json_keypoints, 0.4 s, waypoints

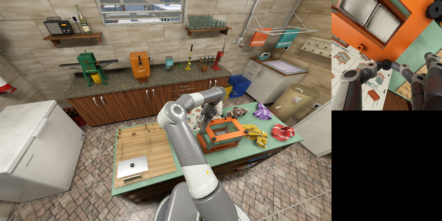R 644 78 238, -2 1 -100, -93 37 2, 20, tips 0 -23 175, 30 100 175, 0 20 177, -30 104 173. Base. Camera 16 185 936, 66 24 -72, 34 -94 0
{"arm": {"points": [645.8, 76.7, 358.1, 662.1, 70.3, 237.7, 625.2, 85.2, 238.5], "thumb": [0.0, -23.0, 175.3], "index": [30.3, 100.2, 174.5], "middle": [0.0, 20.0, 177.0], "ring": [-30.3, 103.7, 172.9]}, "base": [0.0, 0.0, 0.000]}

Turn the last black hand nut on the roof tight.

{"arm": {"points": [645.8, 76.9, 358.1, 655.9, 73.8, 237.8, 631.2, 82.3, 238.4], "thumb": [0.0, -21.6, 174.8], "index": [30.3, 100.1, 174.6], "middle": [0.0, 17.5, 176.1], "ring": [-30.3, 104.7, 172.5]}, "base": [0.1, 0.0, 0.000]}
